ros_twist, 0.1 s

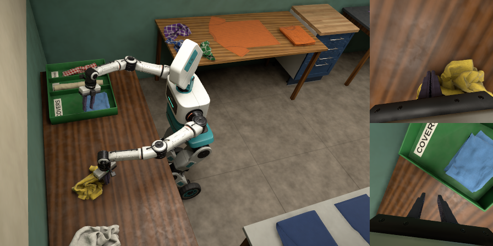R 659 -174 160, 22 13 -97, -89 -37 -26, 40. L 636 321 14, 0 0 -100, 86 52 0, 2. Base. Camera 690 1252 1606, -32 -59 -74, -93 34 12

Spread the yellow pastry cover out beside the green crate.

right_twist: {linear: {x: 0.000, y: 0.000, z: 0.000}, angular: {x: 0.00, y: 0.00, z: 0.00}}
right_gripper: {position: 0.040}
left_twist: {linear: {x: 0.000, y: 0.000, z: 0.000}, angular: {x: 0.00, y: 0.00, z: 0.00}}
left_gripper: {position: 0.001}
cmd_vel: {linear: {x: 0.000, y: 0.000}, angular: {z: 0.00}}
